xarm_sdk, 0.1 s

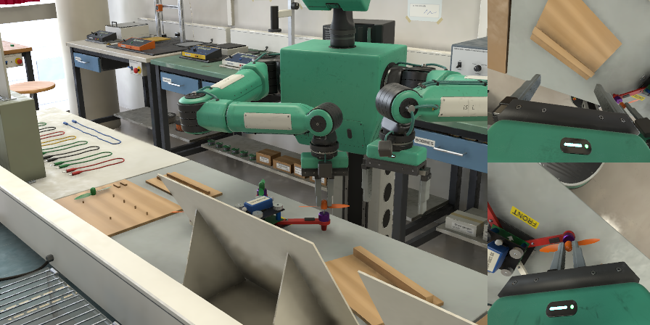R 449 158 80, 0 0 -100, -53 85 0, 15. L 564 384 171, 0 0 -100, -3 -100 0, 110. Base. Camera 1688 825 680, -76 -56 -33, -58 81 -4
right.set_servo_cartesian([448.8, 157.6, 80.3, 179.9, 0.1, -148.0])
right.set_gripper_position(115)
left.set_servo_cartesian([564.3, 383.6, 170.7, -179.8, 0.0, -2.0])
left.set_gripper_position(850)
base.move(0.0, 0.0, 0.0)

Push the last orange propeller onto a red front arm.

right.set_servo_cartesian([448.8, 157.7, 79.8, 179.9, 0.0, -148.3])
right.set_gripper_position(0)
left.set_servo_cartesian([564.4, 383.6, 170.6, -179.8, 0.0, -2.0])
